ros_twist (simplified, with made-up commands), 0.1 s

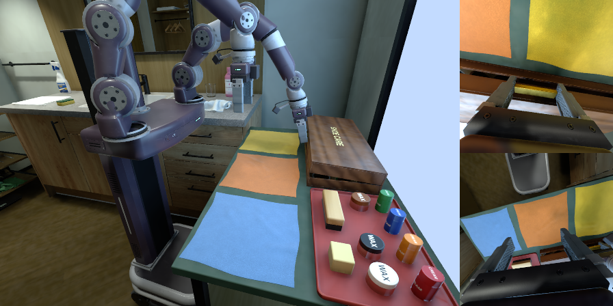R 350 14 257, 0 0 -100, 0 100 0, 94. L 538 241 79, 25 2 -97, -6 100 0, 80. Base. Camera 543 -640 431, -31 83 -45, 94 33 -4

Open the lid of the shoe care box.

right_twist: {linear: {x: 0.000, y: 0.000, z: 0.000}, angular: {x: 0.00, y: 0.00, z: 0.00}}
right_gripper: {position: 0.094}
left_twist: {linear: {x: 0.027, y: 0.001, z: 0.103}, angular: {x: 0.02, y: -0.12, z: 0.00}}
left_gripper: {position: 0.075}
cmd_vel: {linear: {x: 0.000, y: 0.000}, angular: {z: 0.00}}
